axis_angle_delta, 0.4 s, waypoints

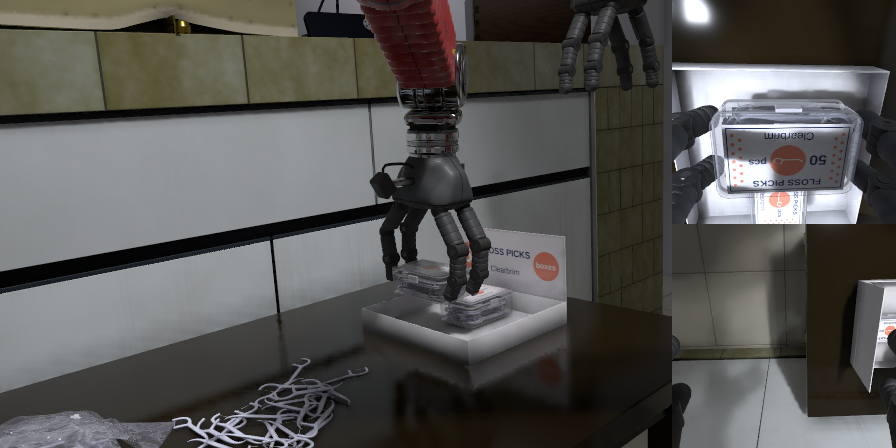R 511 13 295, 0 0 -100, 0 100 0, 126, tips 18 -74 147, 18 74 147, -18 74 147, -18 -74 147. L 578 298 75, 9 0 -100, 100 1 9, 82, tips 18 50 147, 18 -48 147, -18 -48 147, -18 49 147. Camera 61 794 260, 81 -57 -15, -58 -81 -8

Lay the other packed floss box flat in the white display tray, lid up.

right position: 0.0 0.0 0.0; rotation: 0.02 -1.00 0.00 0.1
left position: 0.0 0.1 -1.5; gripper: 6.7; thumb: 0.0 -0.7 0.0; index: 0.0 1.6 -0.1; middle: 0.0 1.6 -0.1; ring: 0.0 -2.1 -0.1
